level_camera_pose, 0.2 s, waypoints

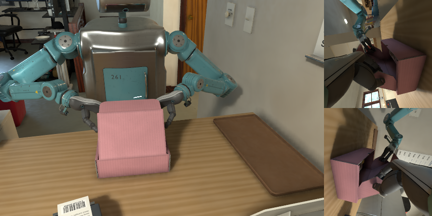R -207 464 717, 39 52 -76, 92 -18 35, 0, tips 14 40 122, 21 50 125, 4 53 123. L 4 467 752, -9 54 -84, 98 17 1, 13, tips 15 -31 122, 21 -58 125, 4 -60 124. Base. Camera 593, 1 47 88, 100 -1 0
R448616429539552424592482535000t500500500i500500500m500500500 L501617438491554416598517501013t500500500i500500500m500500500 B500500500

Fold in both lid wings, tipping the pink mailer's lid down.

R448617429538553425592483535000t505528486i497476486m501492497 L501617438491554416598517501025t501505502i500493501m500495502
